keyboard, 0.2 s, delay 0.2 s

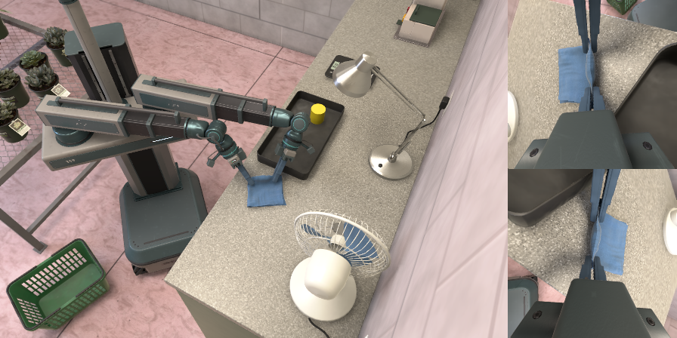R -47 1199 787, 47 81 -34, 16 -45 -88, 4. L 45 1199 801, -38 81 -44, -16 41 90, 4. Camera 1225, -2 82 58, 100 3 0

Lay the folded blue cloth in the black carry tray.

R> d2 r15 s8 k5 q2 l4 x4 L> r14 s9 k6 e1 j1 x4
